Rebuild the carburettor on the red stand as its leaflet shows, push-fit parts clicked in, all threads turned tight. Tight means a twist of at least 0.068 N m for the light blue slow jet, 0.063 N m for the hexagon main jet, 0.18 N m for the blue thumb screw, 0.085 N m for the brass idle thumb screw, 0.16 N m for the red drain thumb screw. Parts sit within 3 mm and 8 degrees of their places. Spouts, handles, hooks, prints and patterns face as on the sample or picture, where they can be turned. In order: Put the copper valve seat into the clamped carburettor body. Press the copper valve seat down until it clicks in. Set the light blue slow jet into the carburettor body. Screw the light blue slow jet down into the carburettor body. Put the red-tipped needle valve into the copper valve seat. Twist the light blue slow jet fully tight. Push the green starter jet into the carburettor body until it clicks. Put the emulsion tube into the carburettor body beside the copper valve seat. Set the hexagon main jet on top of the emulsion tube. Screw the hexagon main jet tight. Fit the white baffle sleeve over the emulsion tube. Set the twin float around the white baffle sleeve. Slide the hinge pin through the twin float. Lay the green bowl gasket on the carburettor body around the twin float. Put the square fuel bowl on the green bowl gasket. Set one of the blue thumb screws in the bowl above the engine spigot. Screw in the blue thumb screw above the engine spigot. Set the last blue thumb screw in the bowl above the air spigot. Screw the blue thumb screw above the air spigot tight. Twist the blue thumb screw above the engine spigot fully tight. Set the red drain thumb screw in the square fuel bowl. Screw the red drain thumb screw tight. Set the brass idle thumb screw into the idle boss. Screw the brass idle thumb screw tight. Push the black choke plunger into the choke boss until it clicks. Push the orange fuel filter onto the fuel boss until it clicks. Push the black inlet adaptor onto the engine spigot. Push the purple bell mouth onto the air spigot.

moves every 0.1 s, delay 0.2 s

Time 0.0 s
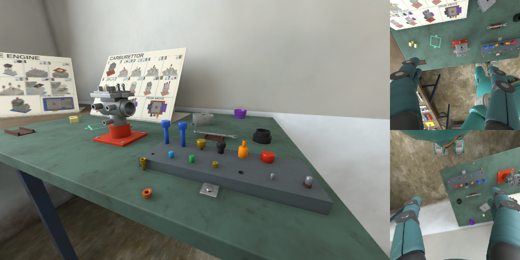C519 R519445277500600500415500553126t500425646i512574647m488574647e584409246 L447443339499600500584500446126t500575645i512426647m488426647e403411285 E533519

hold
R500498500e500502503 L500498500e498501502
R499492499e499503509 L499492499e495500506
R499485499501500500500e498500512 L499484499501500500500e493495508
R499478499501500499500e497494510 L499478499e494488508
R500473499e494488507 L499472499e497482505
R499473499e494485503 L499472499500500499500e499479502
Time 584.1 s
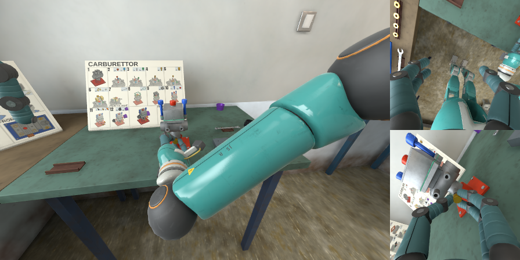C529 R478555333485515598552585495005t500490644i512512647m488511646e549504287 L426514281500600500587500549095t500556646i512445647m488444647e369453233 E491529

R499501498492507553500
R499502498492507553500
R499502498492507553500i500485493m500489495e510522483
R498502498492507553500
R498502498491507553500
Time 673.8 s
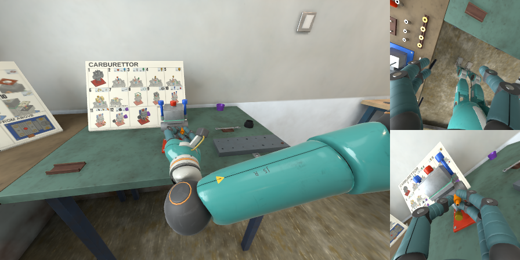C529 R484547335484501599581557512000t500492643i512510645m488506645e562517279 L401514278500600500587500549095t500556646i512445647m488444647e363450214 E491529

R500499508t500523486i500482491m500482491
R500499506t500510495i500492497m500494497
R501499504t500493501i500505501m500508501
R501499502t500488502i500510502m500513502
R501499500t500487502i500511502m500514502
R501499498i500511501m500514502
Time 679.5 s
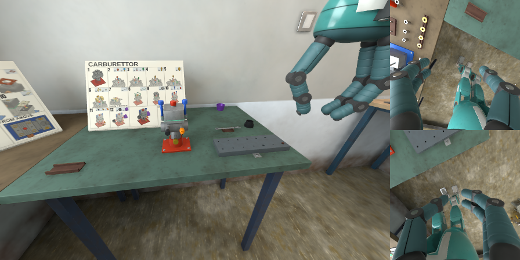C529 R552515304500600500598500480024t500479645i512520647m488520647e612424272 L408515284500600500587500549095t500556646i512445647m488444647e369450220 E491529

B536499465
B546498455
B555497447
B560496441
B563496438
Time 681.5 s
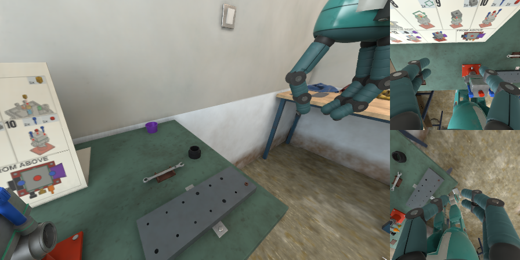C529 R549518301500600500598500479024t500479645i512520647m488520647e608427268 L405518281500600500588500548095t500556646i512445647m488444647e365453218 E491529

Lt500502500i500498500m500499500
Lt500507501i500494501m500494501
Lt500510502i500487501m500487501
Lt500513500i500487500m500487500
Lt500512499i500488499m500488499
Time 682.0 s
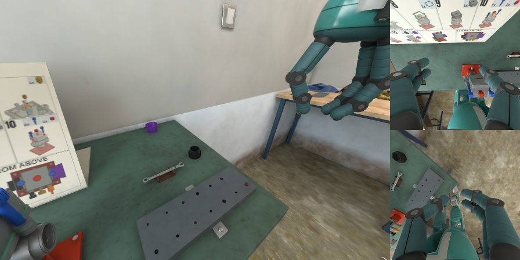C529 R549518301500600500598500479024t500479645i512520647m488520647e608427268 L405518281500600500588500548099t500558646i512443647m488443647e365453218 E491529

Lt500509498
Lt500505499
hold
Lt500499500i500501500m500501500
L512505507500497500500t500490500i500510500m500510500
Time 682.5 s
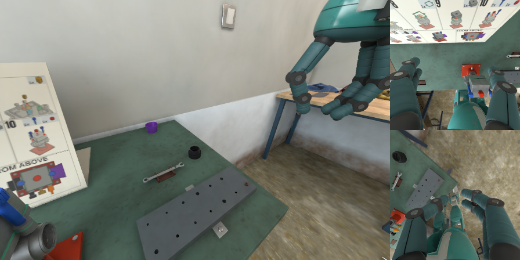C529 R549518301500600500598500479024t500479645i512520647m488520647e608427268 L405518281500600500588500548126t500575645i512426646m488426646e365453218 E491529

L530512518500492500500t500488500i500513500m500512500
L541516525500489500500t500489500i500512500m500512500
L544517527500488500500t500492500i500511500m500511500
L545517527500488500500t500493500i500512500m500511500
L544517526500488500500t500494500i500512500m500512500
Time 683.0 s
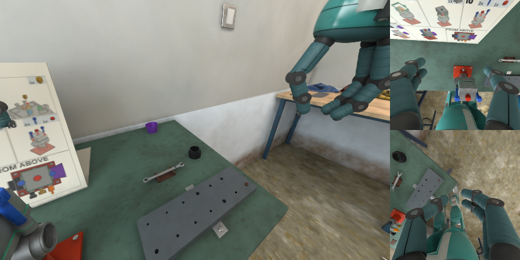C529 R549516298500600500598500480024t500479645i512520647m488520647e609425266 L416520283500600500582500557108t500564646i512438647m488438647e369456225 E491529

L544517526500488500500t500494500i500512500m500511500e528514543
L545518526500488499500t500493500i500512500m500512500e531513541
L545517527500489499500t500493500i500512500m500512500
L544517527500489500500t500492500i500512500m500512500
L544516527501488500500t500491500i500511500m500511500
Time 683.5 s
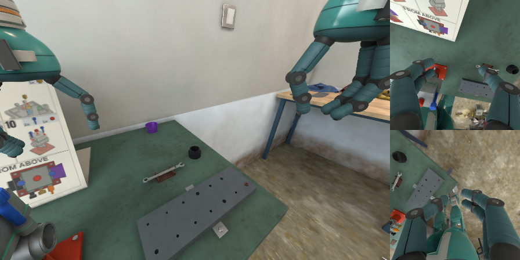C529 R549518301500600500598500479024t500479645i512520647m488520647e608427268 L442533303500600499566500575079t500553646i512457647m488456647e386469258 E491529

L544518526501488500500t500491500i500505500m500505500
L544518526500488500500t500491500i500504500m500505500
L545517526500488500500t500490500
L544517526501488499500t500500499m500502500
L545517526501489499500t500491498i500509498m500509498
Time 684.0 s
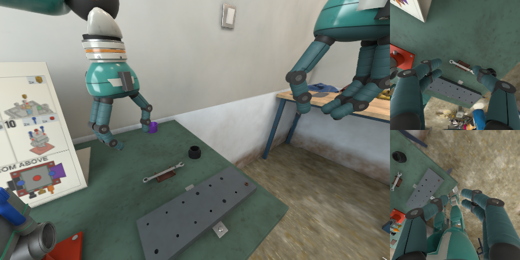C529 R549518301500600500598500479024t500479645i512520647m488520647e608427268 L464541317500600499550501587057t500542646i512467647m488467647e405475272 E491529

L544517526501489500500t500495500i500501500m500501500
L544517527500488500500t500491499i500506499m500506499
L541517525500489500500t500498501i500496501m500496501
L534515521501491500500
L523514514501494500500
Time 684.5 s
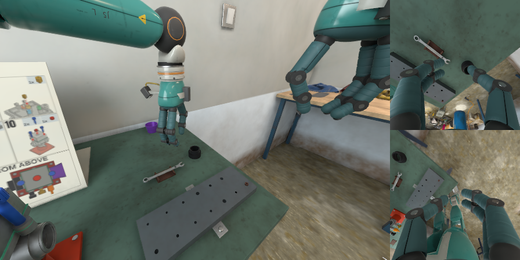C529 R549518301500600500598500479024t500479645i512520647m488520647e608427268 L490551332500600499528501596041t500531645i512473646m488473646e442483280 E491529

L512516507501496500500m500498500
L504513503
hold
L499501501
hold
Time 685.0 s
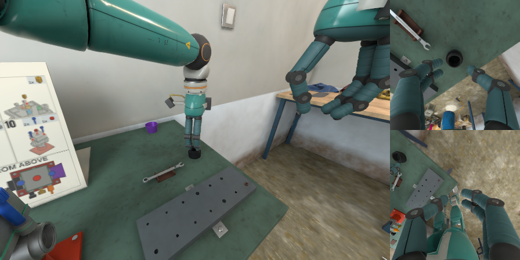C529 R549518301500600500598500479024t500479645i512520647m488520647e608427268 L499558337500600500520500598045t500532646i512469647m488469647e455486279 E491529

hold
L500501500
L498506500
L497511500
L497513500
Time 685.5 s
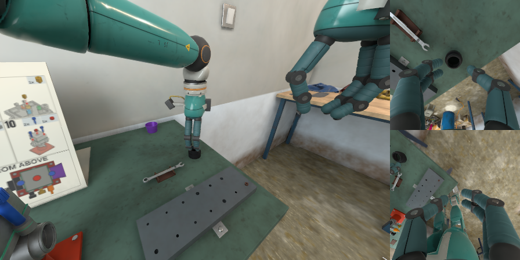C529 R549518301500600500598500479024t500479645i512520647m488520647e608427268 L499559337500600500520500598045t500532646i512469647m488469647e455486279 E491529

L499512500
L499510500
L500507500
hold
L500501500
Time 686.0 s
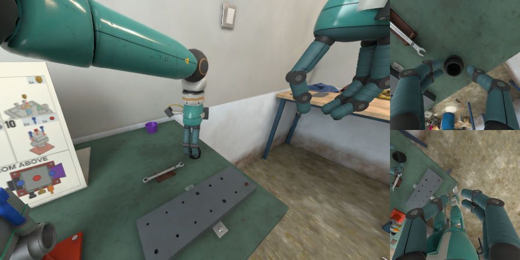C529 R549518301500600500598500479024t500479645i512520647m488520647e608427268 L498565337500600500520500598045t500532646i512469647m488469647e456489278 E491529

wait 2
Lt500495500i500505500m500504500
Lt500494500m500505500
Lt500494500i500505500m500505500
Lt500494500i500505500m500505500
Lt500494500i500505500m500505500
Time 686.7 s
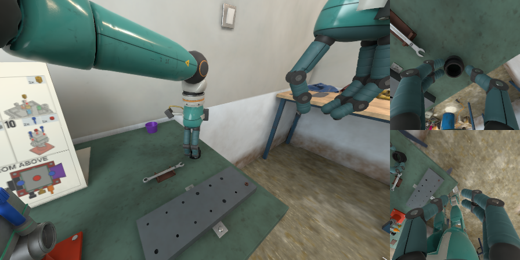C529 R549518301500600500598500479024t500479645i512520647m488520647e608427268 L498565337500600500520500598036t500527646i512474647m488473647e456489278 E491529

Lt500494500i500505500m500505500
Lt500494500i500505500m500505500
Lt500498500i500501500m500501500
Lt500491497i500507498m500506498
Lt500483492i500513495m500513495
L500499500t500477489i500518493m500518493
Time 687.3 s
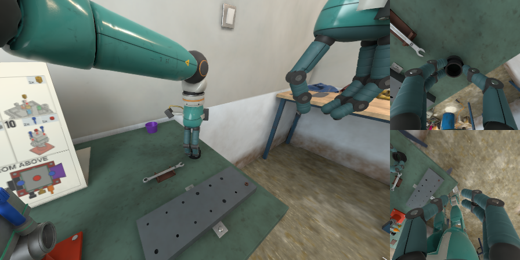C529 R549518301500600500598500479024t500479645i512520647m488520647e608427268 L498565337500600500520500598027t500522647i512478647m488477647e456489278 E491529

L500494500t500479490m500518494
L500488500i500520493
R500500500 L500482500t500480492m500519494
L500476499m500519493
L502466497
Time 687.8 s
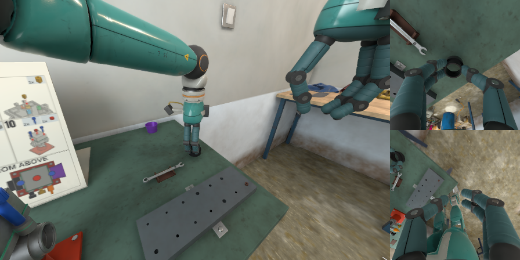C529 R549518301500600500598500479024t500479645i512520647m488520647e608427268 L498562337500600500520500598025t500519645i512477647m488476647e455488278 E491529

L503457496
L504450494
L504449493
L504453493499501500500
L504461494
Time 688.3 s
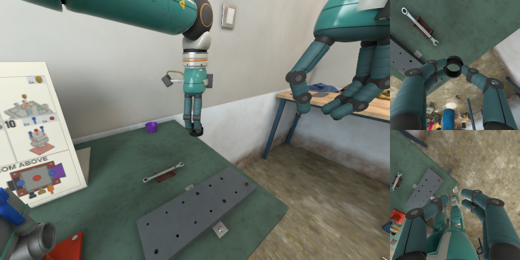C529 R549518301500600500598500479024t500479645i512520647m488520647e608427268 L499540335500600501520500598025t500519645i512477647m488476647e448477281 E491529

L503471495
L502479497
L501489499
hold
hold
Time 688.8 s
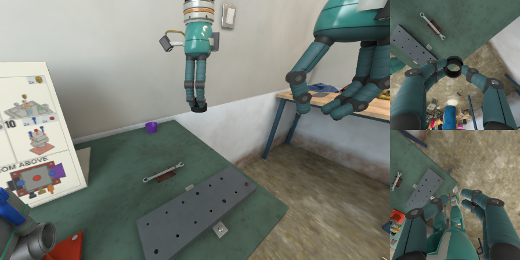C529 R549518301500600500598500479024t500479645i512520647m488520647e608427268 L501523333500600500520500598025t500519645i512477647m488476647e447467281 E491529

hold
B499501504
B496503515
B492506530
B488508545
B485510557
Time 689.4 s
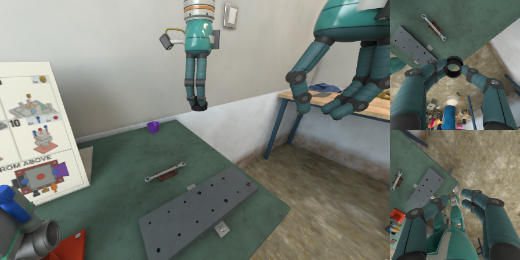C529 R548516298500600500598500481024t500479645i512520647m488520647e608425266 L499521329500600500518501598025t500519645i512477647m488476647e446464276 E491529

B482512566
B481513570
Lt500481493i500521492m500520493 B481513570
B482512567
B484510559
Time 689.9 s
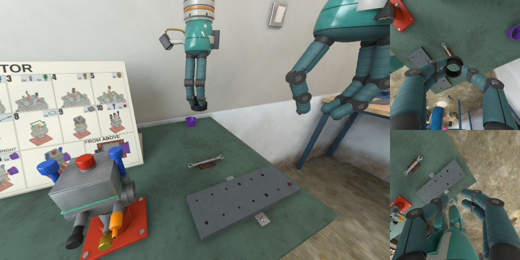C529 R545516301500600500598500483024t500479645i512520647m488520647e606425271 L496521332500600500517500599025t500519645i512477647m488476647e444464278 E491529

B488508548
B492506534
B495504518
hold
hold
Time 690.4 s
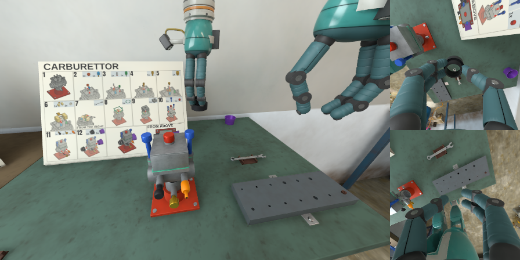C529 R550517301500600500598500481024t500479645i512520647m488520647e610426269 L502522332500600500519500598025t500520645i512478647m488477647e449466280 E491529

hold
L500500500
hold
hold
hold
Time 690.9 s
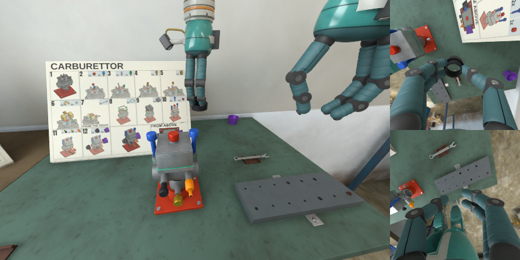C529 R551518300500600500598500480024t500479645i512520647m488520647e611426268 L503523332500600500520500598025t500520645i512478647m488477647e450466280 E491529

hold
L491500494502510493500
L483499488504519485500
L477499485506522482500
L478499485507522483500
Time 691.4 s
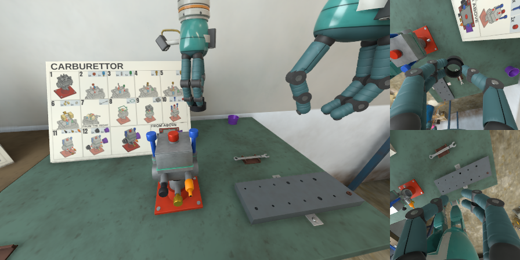C529 R551518300500600500598500480024t500479645i512520647m488520647e611426268 L501523330507600501529497596025t500520645i512478647m488477647e445467280 E491529

L480499486508522483500
L480500486509522483500
L479500485511522484500
L479500485512520484500
L480500486514520484500
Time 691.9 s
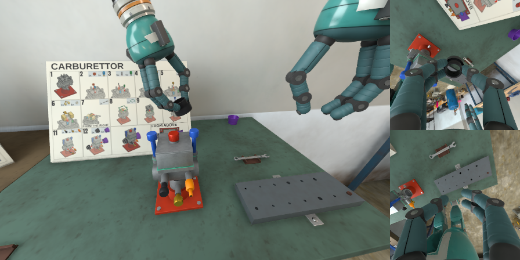C529 R551518300500600500598500480024t500479645i512520647m488520647e611426268 L491522322539592506560469574025t500520645i512478647m488477647e413476273 E491529

L480501486515519484500
L480501486516518485500
L480501486518517485500
L480501486519516485500
L480502485520515485500
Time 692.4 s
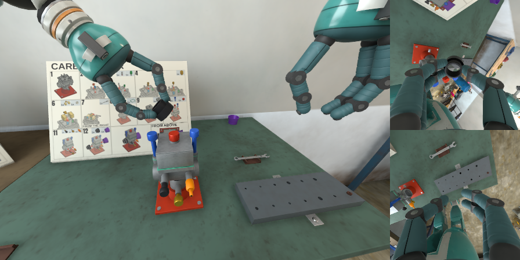C529 R551518300500600500598500480024t500479645i512520647m488520647e611426268 L481522314567574510566435537025t500520645i512478647m488477647e392488256 E491529

L480501485521514485500
L480502486522513485500
L481502486523512485500
L481503486523510486500
L481504486524508486500
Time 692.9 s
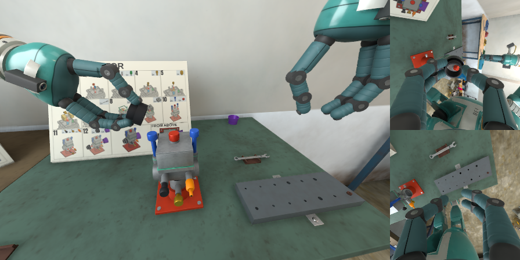C529 R551518300500600500598500480024t500479645i512520647m488520647e611426268 L470522306587547514548413491025t500520645i512478647m488477647e382503237 E491529

L481508486525507486500
L481515485525506486500
L482523486524504486500
L485537489520502489500
L489548492515501492500
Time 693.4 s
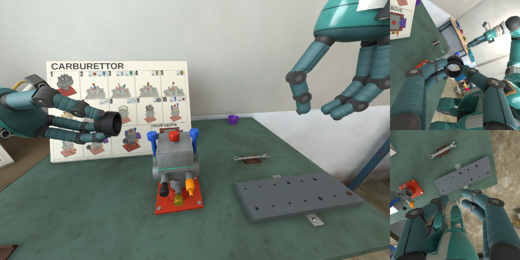C529 R551518300500600500598500480024t500479645i512520647m488520647e611426268 L459528298598512515519420443025t500520645i512478647m488477647e387525216 E491529

L496547495510501495500
L503541497506501497500
L509528500
L512516502
L509507502
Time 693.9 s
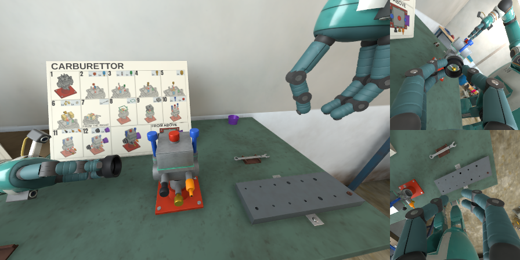C529 R551518300500600500598500480024t500479645i512520647m488520647e611426268 L458548295599500515510429430025t500520645i512478647m488477647e397535212 E491529

hold
L500500500
hold
Lt500481493i500521491
hold
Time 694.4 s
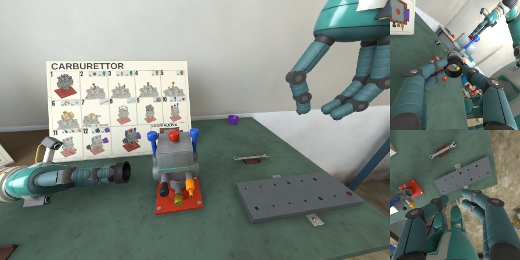C529 R551518300500600500598500480024t500479645i512520647m488520647e611426268 L461551295599500515510429430025t500520645i512478647m488477647e400537214 E491529

hold
L506501500
L512502500
L514502500
L514502501
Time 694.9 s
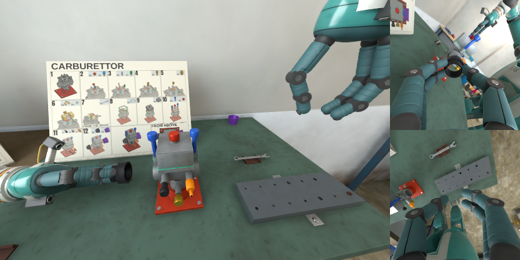C529 R551518300500600500598500480024t500479645i512520647m488520647e611426268 L462551295599500515510429430025t500520646i512478647m488477647e400537214 E491529

L513502500
L511501500
L509501501
L508500501
L507500501
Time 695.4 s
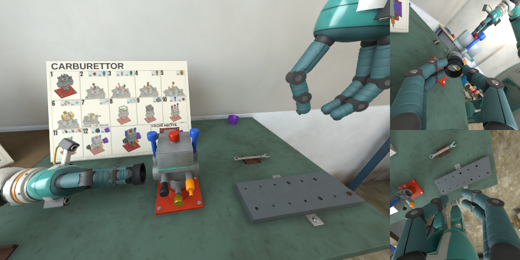C529 R551518300500600500598500480024t500479645i512520647m488520647e611426268 L469552296599500515511429430025t500520646i512478647m488477647e403539214 E491529

L506500501
L504500501
hold
hold
hold
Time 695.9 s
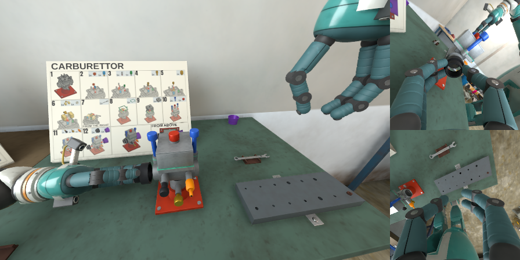C529 R551518300500600500598500480024t500479645i512520647m488520647e611426268 L472552296599500515510429430025t500520646i512478647m488477647e404540215 E491529

L500500500
L502500500
L503500500
L504500501
L504500501
L504500501
L504500500
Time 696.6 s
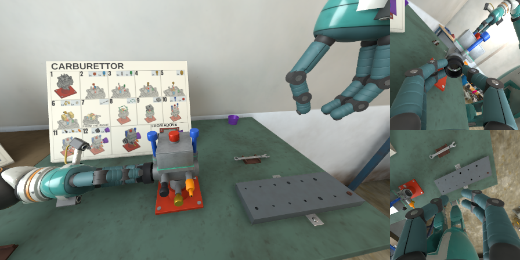C529 R551518300500600500598500480024t500479645i512520647m488520647e611426268 L474552296599500515511429430025t500520646i512478647m488477647e405540215 E491529

L504500500
L503500500
L504500500
L504500500
L500500500
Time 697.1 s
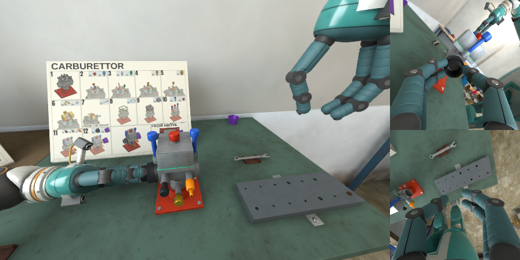C529 R551518300500600500598500480024t500479645i512520647m488520647e611426268 L475552297599500515511429430025t500520646i512478647m488478647e406540215 E491529

hold
hold
hold
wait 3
L501501499
hold
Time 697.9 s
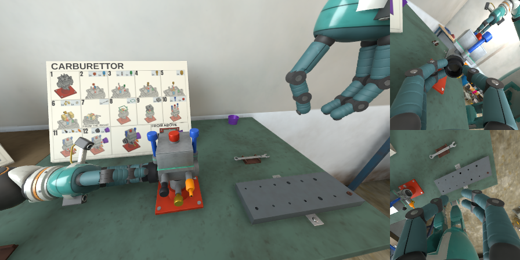C529 R551518300500600500598500480024t500479645i512520647m488520647e611426268 L476552297599500515511429430025t500520646i512478647m488478647e406540215 E491529

L501502499
L501502500500500500500
hold
L500501501
L500500501
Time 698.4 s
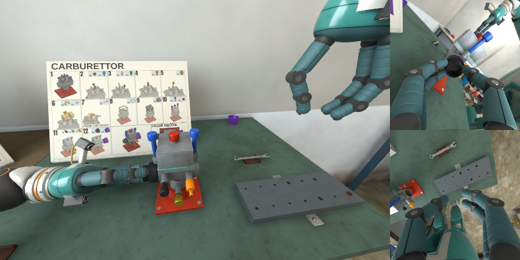C529 R551518300500600500598500480024t500479645i512520647m488520647e611426268 L476552297599500515510429430025t500521646i512479647m488478647e406540215 E491529

L500500501
L500499501
L500499500
L500498499
hold
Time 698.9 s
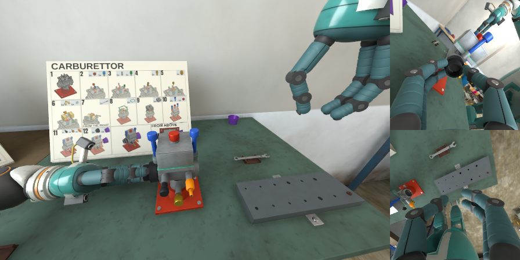C529 R551518300500600500598500480024t500479645i512520647m488520647e611426268 L476552297599500515511429430025t500521646i512479647m488478647e406540216 E491529

L500499499
L500499498
L500500498
L500501498
L500501499
L500500500
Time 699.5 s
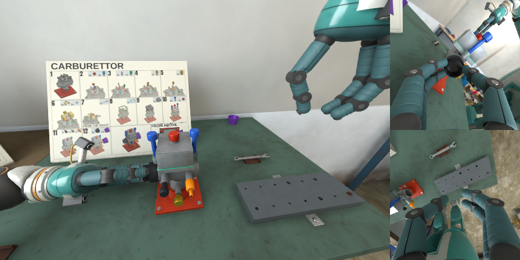C529 R551517300500600500598500480024t500479645i512520647m488520647e611426268 L476552297599500515511429430025t500520646i512478647m488478647e406540215 E491529

hold
hold
hold
L502501500
L503501500
L503501500
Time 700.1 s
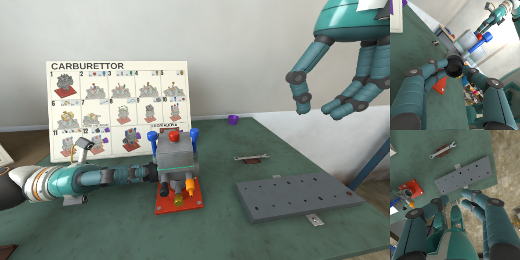C529 R551518300500600500598500480024t500479645i512520647m488520647e611426268 L476552297599500515511429430025t500520646i512478647m488478647e406540215 E491529

L500500500
hold
hold
hold
hold
hold
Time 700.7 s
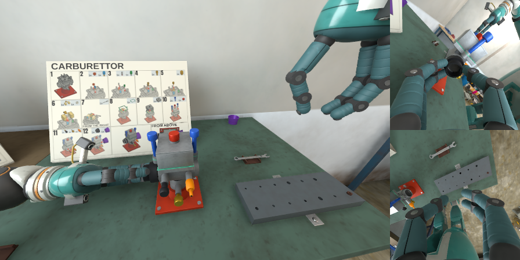C529 R551518300500600500598500480024t500479645i512520647m488520647e611426268 L476552297599500515511429430025t500521646i512478647m488478647e406540215 E491529

L502500500t500477491i500523490m500521491
L503500500t500471487i500528487m500526489
L504500500t500470486i500528486m500527488
L504501500
L505501500
L506500500
L507501500
L508501500
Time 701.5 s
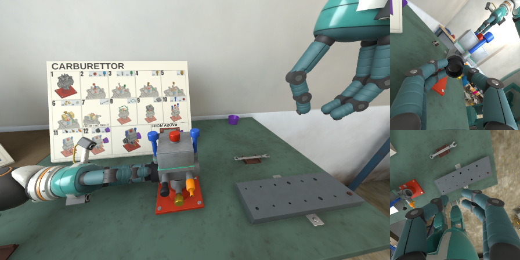C529 R551518300500600500598500480024t500479645i512520647m488520647e611426268 L477552297599500515511429430025t500521646i512479646m488478646e406541216 E491529

hold
L509501500
L510501500
Lt500467482i500525490m500525490
hold
hold
L501500500500500500500
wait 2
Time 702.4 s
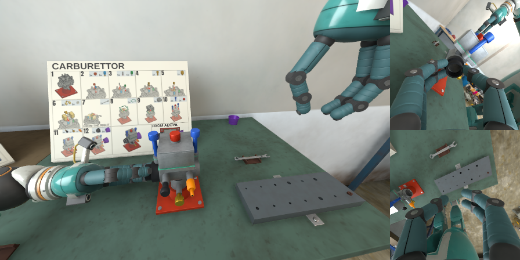C529 R551518300500600500598500480024t500479645i512520647m488520647e611426268 L477552297599501516512429430025t500521645i512479646m488478646e407541215 E491529

hold
L500500500500500500500
hold
hold
hold
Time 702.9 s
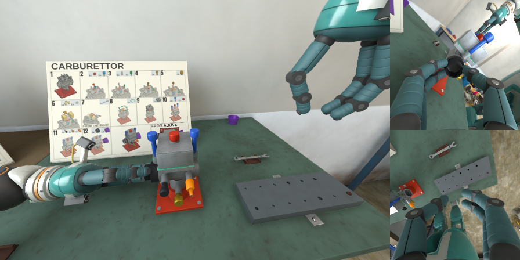C529 R551518300500600500598500480024t500479645i512520647m488520647e611426268 L477552297599502517513429431025t500520645i512478647m488478647e406540215 E491529

Lt500477490i500519493m500519493
Lt500493498i500506499m500506499
Lt500501500i500499500m500499500
Lt500502500i500497500m500497500
Lt500503500i500496500m500496500
Lt500504500i500495500m500495500
Lt500508500i500494500m500494500
Lm500496500
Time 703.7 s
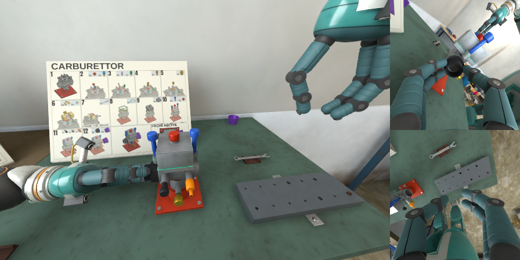C529 R551518300500600500598500480024t500479645i512520647m488520647e611426268 L477552297599501516512429431030t500523646i512476647m488475647e406540215 E491529

hold
hold
hold
L501501500500501499500
L500501499501502499500
L492501498
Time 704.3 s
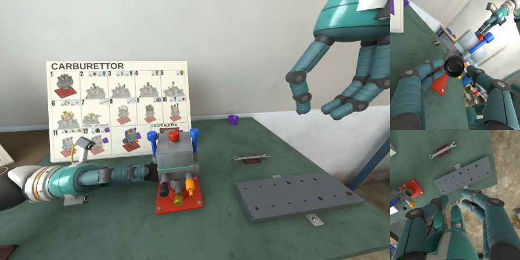C529 R551518300500600500598500480024t500479645i512520647m488520647e611426268 L477552297599501516512429431044t500531646i512470647m488470647e406540215 E491529

L485501497
L489501498
L497500499
hold
hold
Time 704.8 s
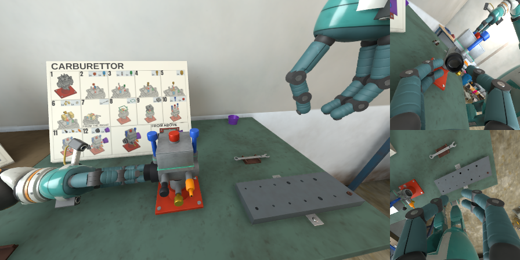C529 R551517300500600500598500480024t500479645i512520647m488520647e611426268 L473552296599500515511429430044t500531646i512470647m488470647e405540215 E491529

hold
L497498499499500501500
L484490494494500505500
L470482490489499511500
L470478489484498517500
L476477491479496522500
